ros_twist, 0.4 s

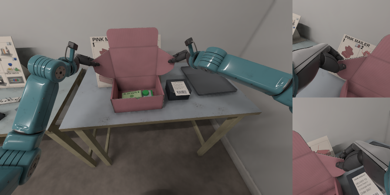R 690 -186 217, 52 66 -54, 79 -62 1, 0, tips 15 38 124, 22 50 125, 4 52 125. L 689 178 219, 53 -66 -53, -79 -62 -1, 0, tips 14 -41 124, 21 -54 126, 5 -56 126. Base. Head -6 46. Camera 178 -8 491, 69 -7 -72, -10 -99 0

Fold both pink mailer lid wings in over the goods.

right_twist: {linear: {x: -0.050, y: 0.058, z: 0.001}, angular: {x: 0.05, y: -0.05, z: -0.58}}
right_gripper: {position: 0.000}
right_thumb: {thumb_x: 0.000, thumb_y: 0.000, thumb_z: 0.000}
right_index: {index_x: 0.000, index_y: 0.000, index_z: 0.000}
right_middle: {middle_x: -0.001, middle_y: 0.004, middle_z: 0.003}
left_twist: {linear: {x: -0.049, y: -0.057, z: -0.001}, angular: {x: -0.07, y: -0.04, z: 0.60}}
left_gripper: {position: 0.000}
left_thumb: {thumb_x: 0.002, thumb_y: 0.000, thumb_z: 0.000}
left_index: {index_x: 0.001, index_y: 0.004, index_z: -0.001}
left_middle: {middle_x: 0.000, middle_y: -0.002, middle_z: 0.002}
cmd_vel: {linear: {x: 0.000, y: 0.000}, angular: {z: 0.000}}
head: {pan: 0.00, tilt: 0.00}
